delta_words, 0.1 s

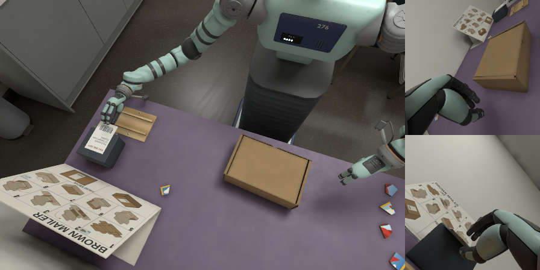R -388 771 405, -32 43 -84, -15 -90 -40, 22, tips 12 22 105, 17 57 105, 3 57 105. L 384 713 174, -8 100 -5, 86 9 50, 10, tips 12 -28 104, 18 -51 105, 3 -51 105. Base. Camera 850, -5 91 41, 100 6 0

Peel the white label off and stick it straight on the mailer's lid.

R left 4 down 2 near 9 tipaway 0 open 1t500499500i500500500m500500500 L right 0 open 1t500500500i500500500m500499500 B500500500
